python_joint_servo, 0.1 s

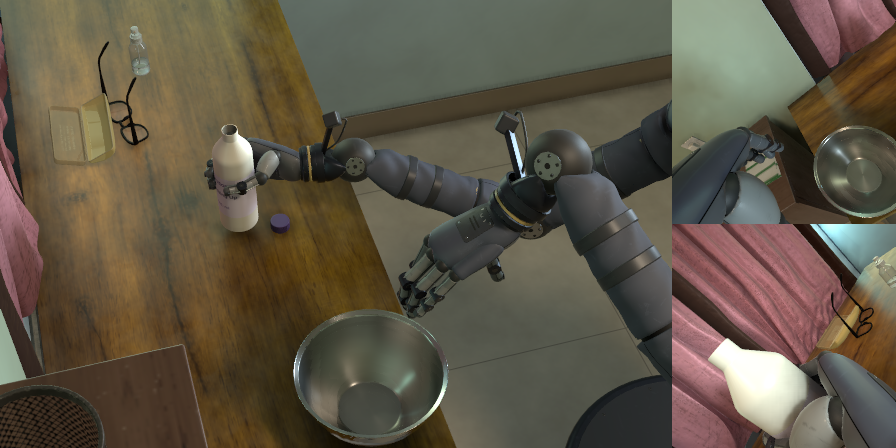R joints 42 14 16 67 28 -24 60, 794 -431 138, 90 44 -6, 44 -90 4, 28, tips 16 20 122, 20 66 124, 4 61 124, -13 66 121, -28 88 110. L joints 113 16 -73 78 74 -100 58, 580 32 353, 0 0 -100, -100 0 0, 96, tips 15 12 123, 21 -106 124, 4 -106 125, -13 -107 122, -28 -104 102. Torso joints 518. Camera 942 828 1419, -18 -65 -74, -96 27 -1
right.servo_j([0.726, 0.251, 0.288, 1.165, 0.481, -0.423, 1.045])
right.gripper.move(0.028)
right.move_thumb(0.016, 0.020, 0.122)
right.move_index(0.020, 0.066, 0.124)
right.move_middle(0.004, 0.061, 0.124)
right.move_ring(-0.013, 0.066, 0.121)
right.move_little(-0.028, 0.088, 0.110)
left.servo_j([1.980, 0.279, -1.266, 1.358, 1.294, -1.750, 1.019])
left.gripper.move(0.096)
left.move_thumb(0.015, 0.012, 0.123)
left.move_index(0.021, -0.106, 0.124)
left.move_middle(0.004, -0.106, 0.125)
left.move_ring(-0.013, -0.107, 0.122)
left.move_little(-0.028, -0.104, 0.102)
torso.move(0.518)

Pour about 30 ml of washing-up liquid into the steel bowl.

right.servo_j([0.645, 0.080, 0.344, 1.435, 0.091, -0.558, 1.158])
right.gripper.move(0.013)
right.move_thumb(0.018, 0.048, 0.116)
right.move_index(0.020, 0.047, 0.119)
right.move_middle(0.004, 0.053, 0.121)
right.move_ring(-0.012, 0.061, 0.120)
right.move_little(-0.027, 0.088, 0.110)
left.servo_j([1.980, 0.280, -1.265, 1.361, 1.295, -1.750, 1.021])
